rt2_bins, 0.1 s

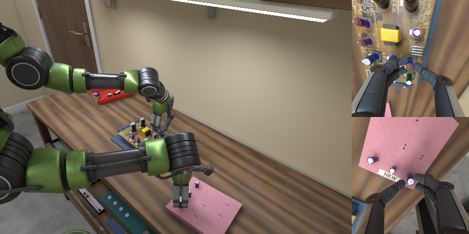R 375 -344 837, -4 -4 -100, -76 -65 5, 20, tips 0 -19 146, 12 18 147, -12 18 147. L 562 -80 847, -5 0 -100, 100 1 -5, 10, tips 0 15 146, 12 -13 147, -12 -12 148. Base. Camera 38 -633 1415, 61 56 -56, 68 -73 1

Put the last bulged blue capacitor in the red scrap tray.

0 128 128 126 128 128 128 214 128 128 128 128 128 128 128 128 128 128 128 128 128 128 128 255 128 123 125 128 131 126 128 134 125 128 128 128
